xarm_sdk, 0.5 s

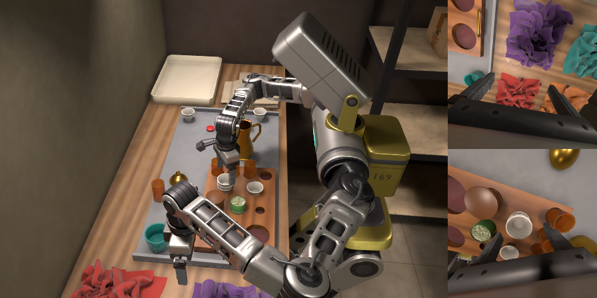R 370 -104 116, 0 0 -100, 51 -86 0, 84. L 420 340 252, 0 0 -100, 0 100 0, 110. Base. Camera 274 881 1063, 8 -76 -65, -99 -10 0
right.set_servo_cartesian([369.9, -104.3, 115.7, -179.9, -0.1, 30.5])
right.set_gripper_position(648)
left.set_servo_cartesian([419.8, 340.1, 251.8, -180.0, 0.0, -179.9])
left.set_gripper_position(850)
base.move(0.0, 0.0, 0.0)

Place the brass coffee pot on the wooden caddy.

right.set_servo_cartesian([353.2, -198.8, 167.9, -180.1, -0.2, 36.4])
right.set_gripper_position(647)
left.set_servo_cartesian([419.9, 340.1, 252.1, -180.0, 0.0, -179.9])
base.move(0.1, 0.1, 0.0)
